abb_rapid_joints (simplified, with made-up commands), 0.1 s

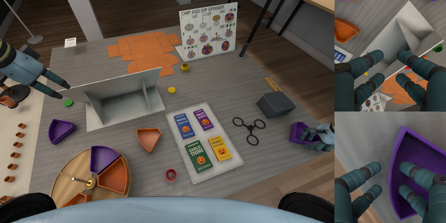R joints 58 75 -97 47 112 -57 -31, 358 -661 27, 0 0 -100, 100 -5 0, 23, tips 18 -20 131, 19 20 131, -19 20 131, -19 -20 131. L joints 90 88 -72 123 99 -90 -84, 413 328 339, 22 -13 -97, 50 87 0, 16, tips 19 16 131, 19 -16 131, -19 -16 131, -19 16 131. Torso joints 741. Base. Head 0 57. Camera 123 -1 658, 54 0 -84, 0 -100 0
T_ROB_R: MoveAbsJ [58.2,74.6,-97.0,46.7,112.0,-57.2,-31.3], v10, fine, tool0;
T_ROB_R: g_MoveTo 23.4;
T_ROB_R: Set_thumb [18.5,-19.5,130.5];
T_ROB_R: Set_index [18.6,20.1,130.8];
T_ROB_R: Set_middle [-18.6,19.6,131.2];
T_ROB_R: Set_ring [-18.6,-20.1,130.9];
T_ROB_L: MoveAbsJ [90.4,87.6,-72.2,122.6,98.5,-90.0,-83.6], v10, fine, tool0;
T_ROB_L: g_MoveTo 16.4;
T_ROB_L: Set_thumb [18.6,16.2,131.2];
T_ROB_L: Set_index [18.6,-16.4,131.3];
T_ROB_L: Set_middle [-18.6,-15.8,130.8];
T_ROB_L: Set_ring [-18.6,15.9,130.8];
Set_torso [740.7];
Set_base [0.0,0.0,0.0];
Set_head [-0.1,56.9];

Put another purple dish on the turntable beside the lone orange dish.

T_ROB_R: MoveAbsJ [58.1,74.3,-97.1,46.3,112.0,-57.0,-31.2], v20, fine, tool0;
T_ROB_R: g_MoveTo 23.7;
T_ROB_R: Set_index [18.6,20.3,130.9];
T_ROB_R: Set_middle [-18.6,19.7,130.4];
T_ROB_R: Set_ring [-18.6,-20.8,130.7];
T_ROB_L: g_MoveTo 16.6;
T_ROB_L: Set_thumb [18.6,16.3,131.3];
T_ROB_L: Set_index [18.6,-16.6,131.2];
T_ROB_L: Set_middle [-18.6,-16.3,130.9];
Set_head [-0.2,56.9];
